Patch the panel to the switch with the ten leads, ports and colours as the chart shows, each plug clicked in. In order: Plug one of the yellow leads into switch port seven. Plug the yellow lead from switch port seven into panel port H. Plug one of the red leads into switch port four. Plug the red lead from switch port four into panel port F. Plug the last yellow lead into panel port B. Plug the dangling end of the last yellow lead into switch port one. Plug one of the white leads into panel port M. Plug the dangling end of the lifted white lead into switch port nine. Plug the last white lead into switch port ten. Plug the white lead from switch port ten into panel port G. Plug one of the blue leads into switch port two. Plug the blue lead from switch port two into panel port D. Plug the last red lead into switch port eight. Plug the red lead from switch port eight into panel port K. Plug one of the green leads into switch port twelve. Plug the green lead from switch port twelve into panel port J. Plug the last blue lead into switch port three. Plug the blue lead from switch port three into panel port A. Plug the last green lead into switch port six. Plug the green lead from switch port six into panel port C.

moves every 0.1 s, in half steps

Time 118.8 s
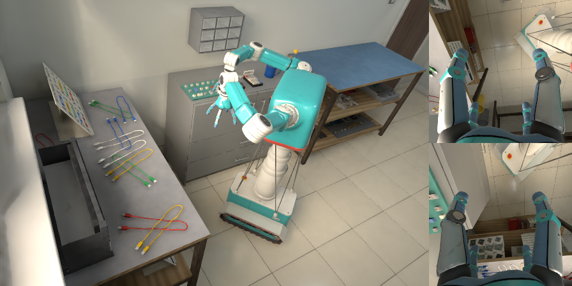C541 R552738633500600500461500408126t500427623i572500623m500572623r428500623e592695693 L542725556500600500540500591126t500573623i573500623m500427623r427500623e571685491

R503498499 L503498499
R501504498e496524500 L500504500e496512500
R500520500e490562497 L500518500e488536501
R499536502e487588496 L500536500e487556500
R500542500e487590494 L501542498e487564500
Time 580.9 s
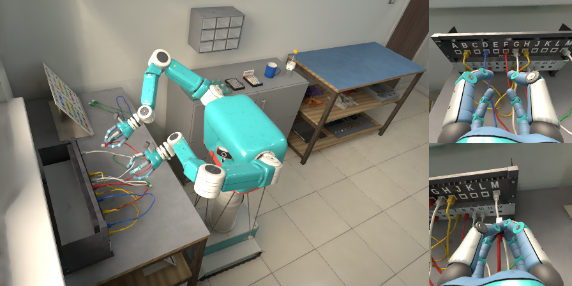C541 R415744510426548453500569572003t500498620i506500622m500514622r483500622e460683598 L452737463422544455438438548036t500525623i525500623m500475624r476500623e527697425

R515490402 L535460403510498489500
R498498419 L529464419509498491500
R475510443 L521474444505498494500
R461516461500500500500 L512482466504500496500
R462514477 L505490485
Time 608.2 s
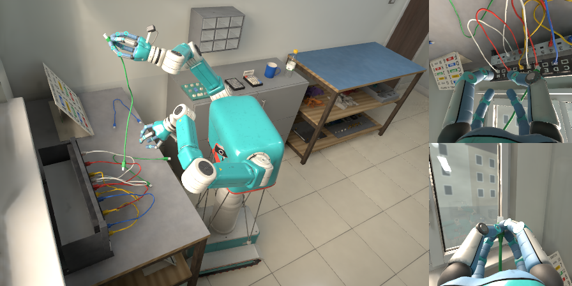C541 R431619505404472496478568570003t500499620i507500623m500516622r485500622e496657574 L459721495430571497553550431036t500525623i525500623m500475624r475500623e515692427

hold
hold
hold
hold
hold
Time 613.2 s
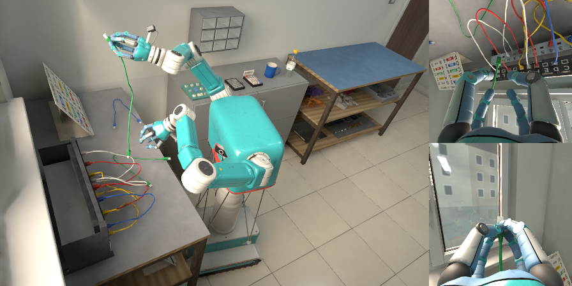C541 R431619505404472496478568570003t500499620i507500623m500516622r485500622e496657574 L459721495430571497553550431036t500525623i525500623m500475624r475500623e515692427

hold
hold
L500508500498504499500
L498524499495508497500
L497546496488512496500
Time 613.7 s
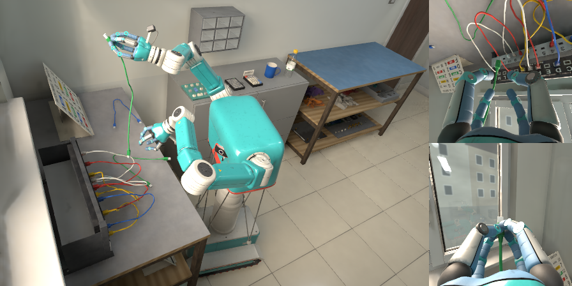C541 R431619505404472496478568570003t500499620i507500623m500516622r485500622e496657574 L458725494430572498551547428036t500525623i525500623m500475624r475500623e515693426

L496562496485516495500
L494566495483518494500
L496560496485518495500
L497544496488514496500
L499526497494508499500
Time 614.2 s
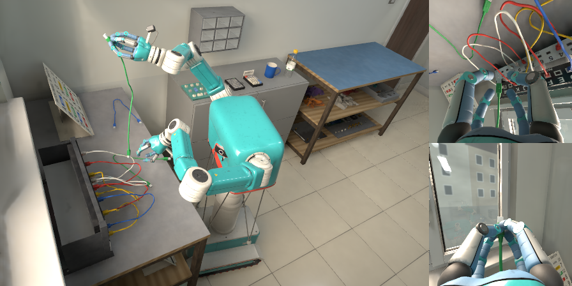C541 R431619505404472496478568570003t500499620i507500623m500516622r485500622e496657574 L457741493433575498541535416036t500525623i525500623m500475624r475500623e513701425

L501510498
hold
hold
hold
hold
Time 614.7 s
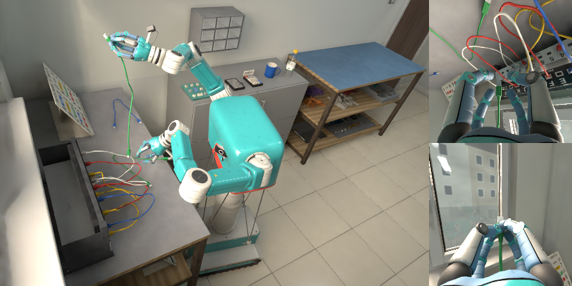C541 R431619505404472496478568570003t500499620i507500623m500516622r485500622e496657574 L457742493433574498541534415036t500525623i525500623m500475624r475500623e513702424

L488496505499498497500
L472496511499496497500
L464498513501494498500e486494529
L462500513501494498500e486496529
L464498509
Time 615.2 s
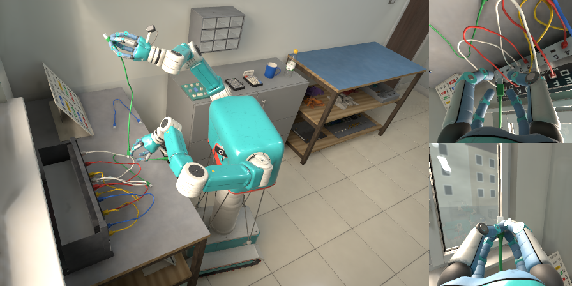C541 R431619505404472496478568570003t500499620i507500623m500516622r485500622e496657574 L448742495435576495545533417036t500525623i525500623m500475624r475500623e510701430

L470496505t500495500i496500500m500505499r504500500
L478496505m500506499r505500500
L485496504t500494500i495500500m500506500r505500500
L490494502t500494500i495500500m500505500r505500500
Lt500495500i495500500m500505500r505500500
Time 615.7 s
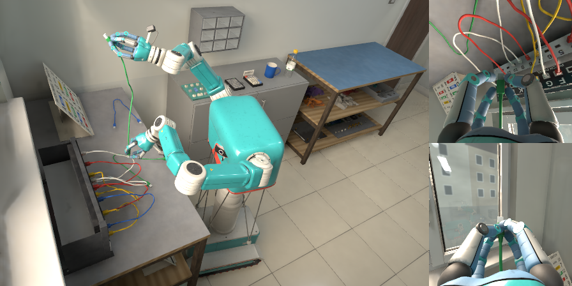C541 R431619505404472496478568570003t500499620i507500623m500516622r485500622e496657574 L443742496435576495545533417022t500517623i519500623m500482623r481500623e508702433

Rr526500482 L499494502t500495500i495500500m500506500r505500500
Lt500495500i495500500m500501500r501500500
Lt500495500i495500500
Lt500494500i495500500r500500499
Lt500494500i495500500
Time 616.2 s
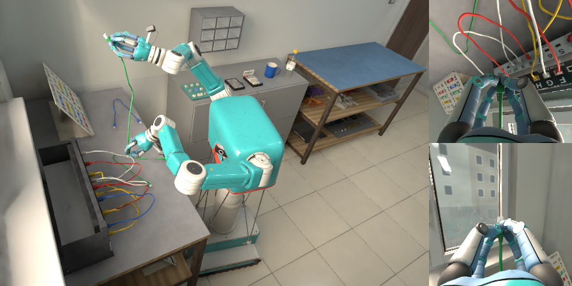C541 R431619505404472496478568570003t500499620i507500623m500516622r485500622e496657574 L443742496435576495545533417014t500509624i513500623m500482624r481500624e508702433

Lt500494500i495500500
Lt500494500i495500500
Li494500500
Lt500499499i494500499
Lt500493496i492500495m500508496r507500497
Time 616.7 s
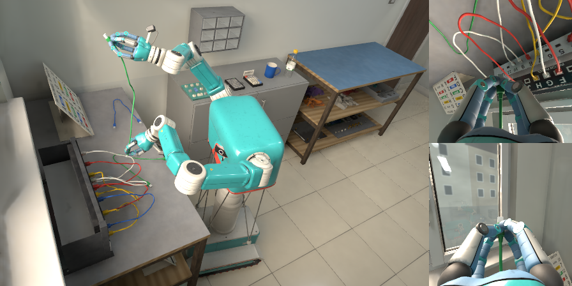C541 R431619505404472496478568570003t500499620i507500623m500516622r485500622e496657574 L443742496435576495545533417010t500506624i508500625m500482624r481500623e508702433

Lt500485491i481500487m500519490r518500491
Lt500479486i473500479m500528483r527500484
Lt500479485i472500478m500528482r527500483
Lt500479484i472500477m500528481
Lt500479484i472500477m500529480r526500482
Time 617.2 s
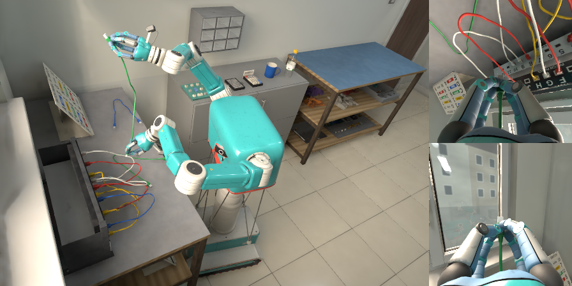C541 R431619505404472496478568570003t500499620i507500623m500516622r485500622e496657574 L443742496435576495545533417004t500502623i507500623m500485622r485500622e508702433

Lt500479484r527500482
R502498501 Lt500478483i471500475m500530479r528500481
R501512503502500496500 L502498496491506500500i470500475m500531478r529500480
R496534507502498492500 L502498492480516504500t500477482i469500473m500532477r529500479
R490566511502494487500 L501500485462530504500r530500479
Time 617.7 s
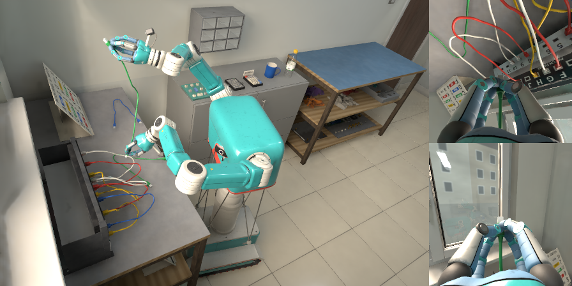C541 R430625505403476495479568570003t500499620i507500623m500516622r485500622e495658576 L443742495434574493537525410004t500502623i506500622m500485622r485500622e508701433

R484594514504492484500 L502502479446542505500t500477481i469500472m500533476r530500478
R479612519505490480500e463518551 L501502476436548504500t500476480i468500471m500533475r531500477
R479618519506490479500t500516487i470500474m500472481r529500479e465522552 L501504471432548502500m500534474
R479624519504490478500t500518485i467500470m500469477r532500475e463530547 L501502471428548500500t500476480i467500470m500534473r532500476
R478622518504490478500t500520482i465500466m500467474r535500471e463534542 L503504472428548497500i467500469m500535473r533500475
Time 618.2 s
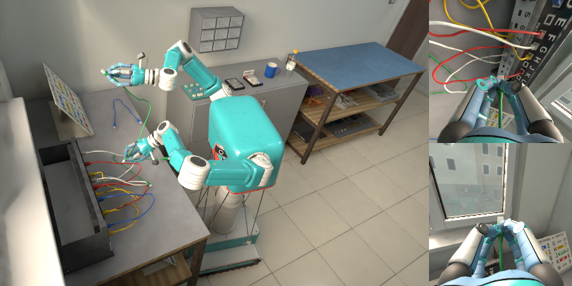C541 R424658510401495485486568572003t500499620i506500623m500516622r485500622e485663589 L443743487427565480494465407003t500502622i506500622m500485623r485500622e511695433

R478622518504488478500t500518485i467500470m500469477r532500475 L501504471427546495500t500475479i466500468m500535472r533500474
R479620519504488478500t500514490i473500479m500475484r526500483 L501504471425542494500i466500467m500536471e506468514
R478622518506490479500 L501504471422540490500t500475478r534500473e505466521
R478622518506490479500 L503504472423538489500e505468521
R479622516506488479500 L501504471422536486500
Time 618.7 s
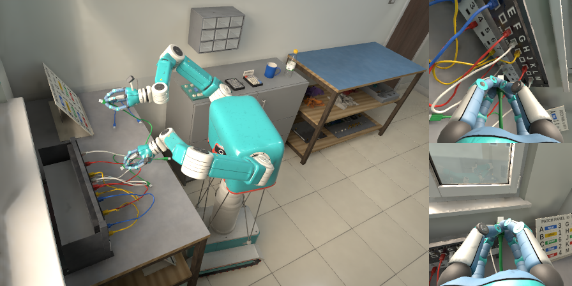C541 R418692514405516475492567574003t500500620i507500623m500516622r485500622e475674599 L442745479422553467460417461003t500502622i506500622m500485623r485500622e513686436

R478622518504488478500 L501504471421536483500
R477622520504490478500 L503504472420532480500
R478624518507488477500 L501504471420530480500
R479624519506488479500 L501502476429526480500r534499473
R479622521506488479500 L502502479440520481500i465500467r534499473
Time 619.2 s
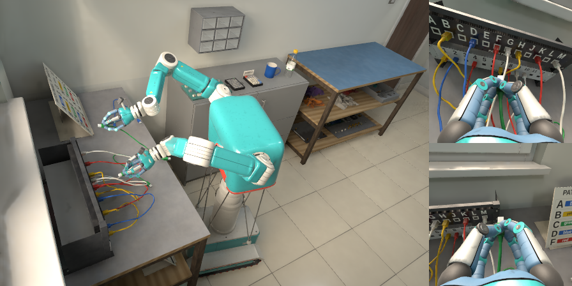C541 R412728519413537467498564577003t500500620i507500623m500516622r485500622e468689607 L442746471419540457444424534003t500501622i506500622m500485623r485500622e513680443

R478622518504488478500 L503500486457512488500r534499473e500486527
R476622517504488478500 L503498490474508494500m501536470r534499473
R478614513505490480500 L502498496488504496500m501536470r534499473
R480600504504490482500 Lm501536470r534499473
R483584489503492486500 Lm501536470r534499473
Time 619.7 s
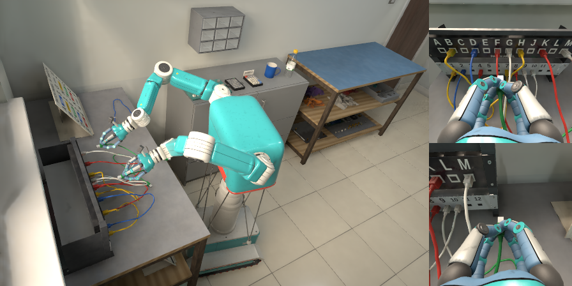C541 R406759522425554461502561579003t500500620i507500623m500516622r485500622e464703609 L442747469419536454443435550003t500501622i506500622m500485623r485500622e513678447

R484566479503494490500 Lm501536470r534499473
R487546464504496493500 Lm501536470r534499473
R488526452500498496500i473500478 Lm501536470r534499473
R489514441 Lm501536470r534499473
R490506439 Lm501536470r534499473
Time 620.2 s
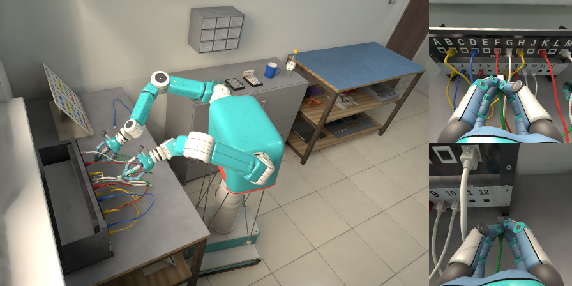C541 R402769509429558459503560580003t500500620i507500623m500516622r485500622e462711597 L442747469419536454443435550003t500501622i506500622m500485623r485500622e513678447

R495500448 Lm501536470r534499473
R497498465 Lm501536470r534499473
R498496481 Lm501536470r534499473
Lm501536470r534499473
Lm501536470r534499473
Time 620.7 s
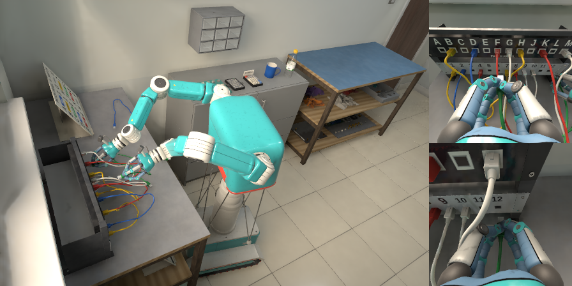C541 R401770503429557459502560580003t500500620i507500623m500516622r485500622e462713588 L442747469419536454443434550003t500501622i506500622m500485623r485500622e513678447

Lm501536470r534499473
Lm501536470r534499473
Lm501536470r534499473
Lm501536470r534499473
Lm501536470r534499473
Lm501536470r534499473
Lm501536470r534499473
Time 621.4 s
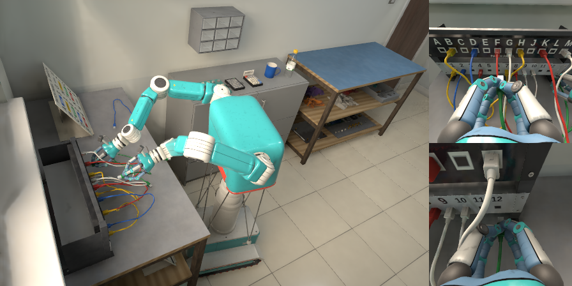C541 R401770503429557459502560580003t500500620i507500623m500516622r485500622e462713588 L442747469419536454443434550003t500501622i506500622m500485623r485500622e513678447

R500496500 Lm501536470r534499473
R495498493499498502500 Lm501536470r534499473
R491498487498496504500 Lm501536470r534499473
R487498485498496504500 Lm501536470r534499473
R487496487498496504500 Lm501536470r534499473
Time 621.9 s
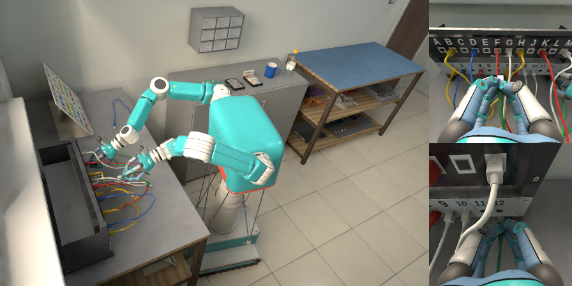C541 R399770500429556457500561579003t500500620i507500623m500516622r485500622e462714586 L442747469419536454443434550003t500501622i506500622m500485623r485500622e513678447

R487496489 Lm501536470r534499473
R488496492 Lm501536470r534499473
R489496495t500516487i470500474m500472480r529500479 Lm501536470r534498473
R493496496t500518485i467500470m500469477r532500475 Lm501536470r534498473
R495496497t500516487i470500474m500472480r529500479 Lm501536470r534498473
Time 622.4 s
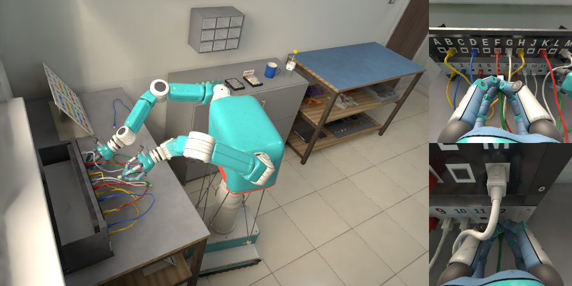C541 R396770498429555456498561579003t500500620i507500623m500516622r485500622e463715584 L442747469419536454443434550003t500501622i506500622m500485623r485500622e513678447

R495496497t500518485i467500470m500469477r532500475 Lm502536470r534498473
R495496497t500520483i465500466m500466474r534500472 Lm502536470r534498473
Lm502536470r534498473
Lm502536470r534498473
Rm500466473 Lm502536470r534498473
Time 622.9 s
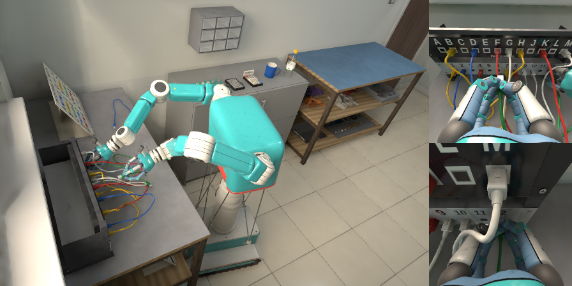C541 R395770498429555456498561579002t500500620i506500623m500516622r485500622e463715583 L442746469419536454443434550003t500501622i506500622m500485623r485500622e513678447

Lm502536470r534498473
R496498498 Lm502536470r534498473
R495498497 Lm502536470r534498473
R491498496 Lm502536470r534498473
R487498494 Lm502536470r534498473
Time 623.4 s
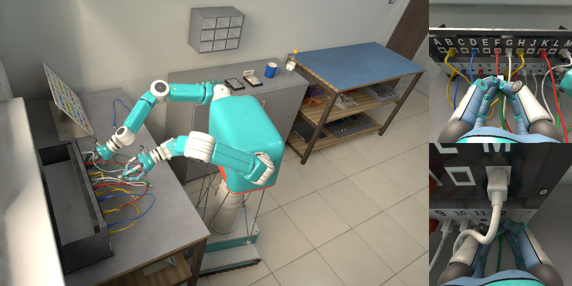C541 R395770497429555456498561579002t500500619i506500623m500516622r485500622e463716582 L442746470419536454443434550003t500501622i506500622m500485623r485500622e513678447

R487498494 Lm502536470r534498473
R486500493 Lm502536470r534498473
R484500492 Lm502536470r534498473
R482502491 Lm502536470r534498474
R484502492 Lm502536470r534498474
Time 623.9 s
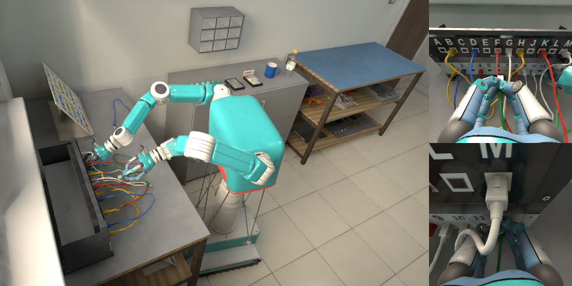C541 R393770496429555456498561579002t500501619i507500623m500516622r485500622e463716580 L442746470419536454443434550003t500501622i506500622m500485623r485500622e513678447

Lm502536470r534498474
Lm502536470r534498473
R489502495 Lm502536470r534498473
R493500496 Lm502536470r534498473
R498500499 Lm502536470r534498473
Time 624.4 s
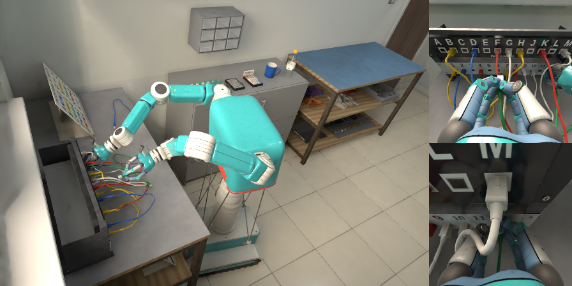C541 R393770496429555456498561579002t500501619i507500623m500516622r485500622e463716580 L442746470419536454443434550003t500501622i506500622m500485623r485500622e513678447

Lm502536470r534498473
Lm502536470r534498473
Lm502536470r534498473
Lm502536470r534498473
Lm502536470r534498473
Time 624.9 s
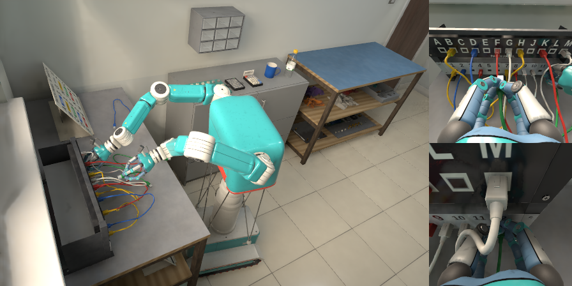C541 R393770497429554456498561579002t500501619i507500623m500516622r485500622e463716581 L442746470419536454443434550003t500501622i506500622m500485623r485500622e513678447

Lm502536470r534498473
Lm502536470r534498473
Lm502536470r534498473
R498500499 Lm502536470r534498473
R500498500 Lm502536470r534498473
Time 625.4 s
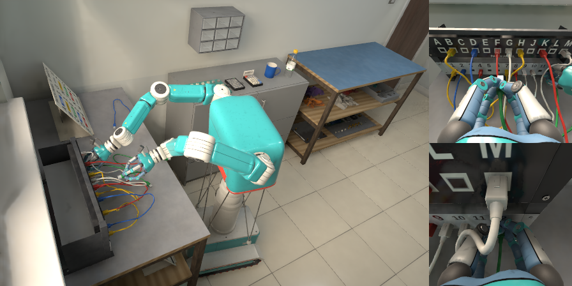C541 R393770497429554456498561579002t500501619i507500623m500516622r485500622e463716581 L442746469419536454443434550003t500501622i506500622m500485623r485500622e513678447

R502498501t500518484i465500467m500467474 Lm502536470r534498473
Rt500510491i474500478m500474482r526500481 Lm502536470r534497473
R500498500t500492500i496500494m500490495r509500495 Lm502536470r534497473
Rt500481503i513500500m500504501r495500500 Lm502536470r534497473
Rt500480504i514500501m500506502r493500501 Lm502536470r534497473
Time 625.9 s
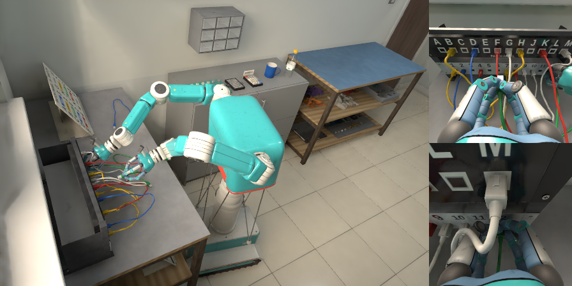C541 R393770497429555456498561579008t500495619i509500621m500517622r484500622e463716581 L442746469419536454443434550003t500501622i506500622m500485623r485500622e513678447

R502496501t500478505i512500502m500507502r492500502 Lm503536470r534497473
R504496502t500483503i509500502m500506501r494500501 Lm503536470r534497473
R506494501t500485502i508500501m500502500r498500500 Lm503536470r534497473
R510490503t500487503i507500502 Lm503536470r534497473
R521482511i502500501m500499500r501500500 Lm503536470r534497473
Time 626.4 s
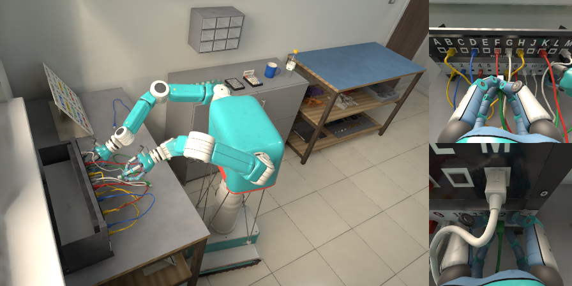C541 R394770498429555456498561579036t500474622i523500623m500523623r477500623e463715582 L442746469419536454443434550003t500501622i506500622m500485623r485500622e513678447

R535474520t500495502i499500500r501500500 Lm503536470r534497473
R547466526t500500501m500499500 Lm503536470r534497473
R556460530t500503500 Lm503536470r534497473
R564452534t500505500 Lm503536470r534497473
R572446536t500505500 Lm503536470r534497473
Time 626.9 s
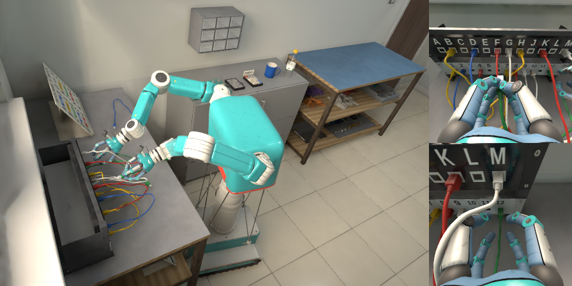C541 R407761505429555456498561579037t500472624i522500623m500522623r478500623e463707594 L442747469419536454443434550003t500501622i506500622m500485623r485500622e513678447

R575442537t500505499 L501496503m503536470r534497473
R570440539t500500499i503500500m500503500r497500500 L493494510m503536470r534497473
R551438546t500499499 L461488543m503536470r534497473
R525440553502500501500 L430482573498500499500m503536470r534497473
R491436563501502503500i501500500m500501500 L419486569m503536470r534497473
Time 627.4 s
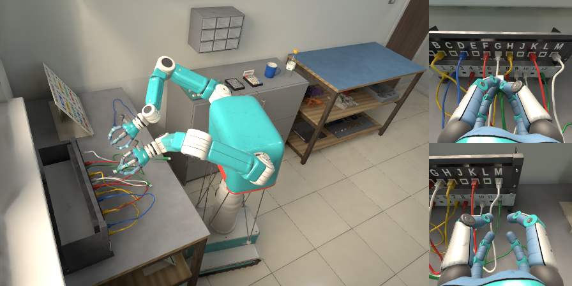C541 R421746517428554456498561579036t500475623i524500623m500524623r476500623e467694609 L434745478419536454443435550003t500501622i506500622m500485623r485500622e510681455

R465434565501502503500t500501500 L425494543500500500500m503536470r534497473
R452438561504502502500e526468546 L436506508m503536470r534497473
R448444555504502502500e522474536 L443516485m503536470r534497473
R460460540501502503500e515484523 L457516479m503536470r534497473
R477476524 L472510484m503536470r534497474
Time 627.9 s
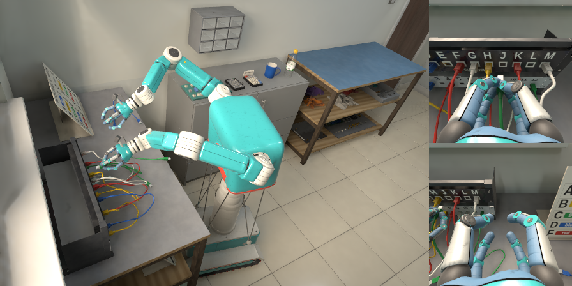C541 R410731532426553458498560580036t500476623i525500623m500525623r475500623e473687621 L416747480419536453442435549003t500501622i506500622m500485623r485500622e505691461

R492486512 L488504492m503536470r534497473
L497500496m503536470r534497473
Lm503536470r534497473
R500498500 Lm503536470r534497473
Lm503536470r534497473
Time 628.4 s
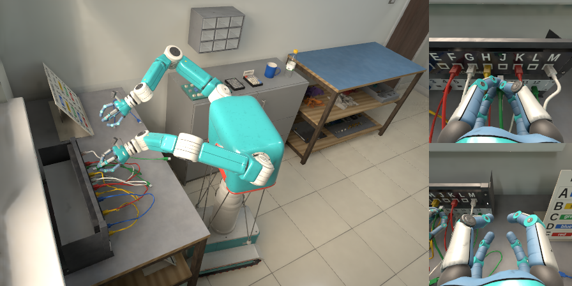C541 R408730533426553458498560580036t500476623i525500623m500525623r475500623e473686622 L414748479419536454442435550003t500501622i506500622m500485623r485500622e504692461

Lm503536470r534497474
Lm503536470r534497474
Lm503536470r534497473
Lm503536470r534496473
Lm503536470r534496473
L500496500m503536470r534496473
L492496498496500500500m503536470r534496473
L485496499492500503500m503536470r534496473
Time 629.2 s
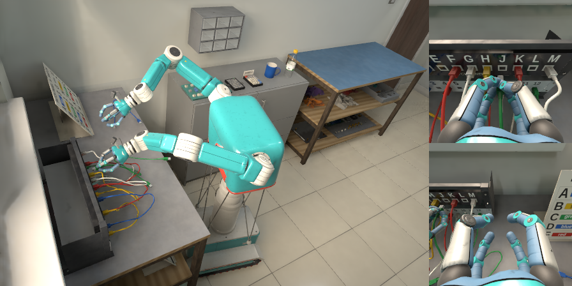C541 R408730533426553458498560580036t500476623i525500623m500525623r475500623e473686622 L413748479419535453443436551003t500501622i506500622m500485623r485500622e504693461

L481496497492500503500m503536470r534496473
L481496493492502503500m503536470r534496473
L484496492m504536470r534496473
L487496494
L491496496
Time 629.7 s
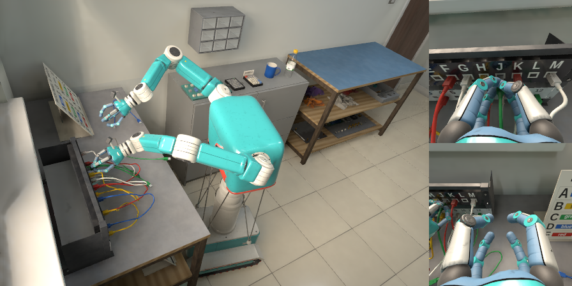C541 R408730533426553458498560580036t500476623i525500623m500525623r475500623e473686622 L408748477418532452444438554003t500501622i506500622m500485623r485500622e503696463

L494498495
L494496495
L494496495
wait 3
L496496496
hold
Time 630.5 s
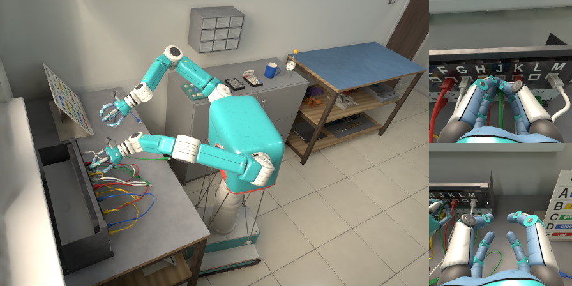C541 R408730533426553458498560580036t500476623i525500623m500525623r475500623e473686622 L407748477418532452444438554003t500501621i506500622m500485622r485500622e502697463

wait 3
L496496496
L494496495
L492496494
L490496493
L487498491
